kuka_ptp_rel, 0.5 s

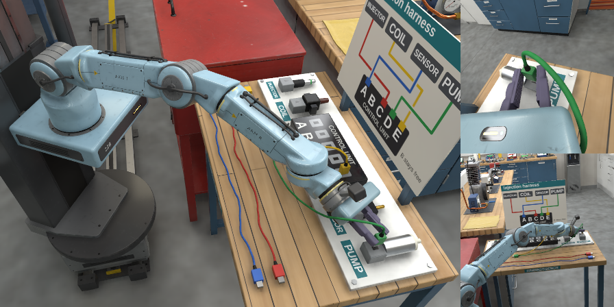R joints 4 73 -23 37 -73 14 -86, 923 -224 82, 82 -49 -29, -52 -86 -2, 23. Torso joints 431. Base. Camera 785 -687 744, -22 64 -73, 95 33 1

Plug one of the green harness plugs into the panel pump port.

PTP_REL {A1 -0.48, A2 1.75, A3 -1.63, A4 -1.86, A5 -0.49, A6 1.30, A7 1.72}
GRIP(0.0)
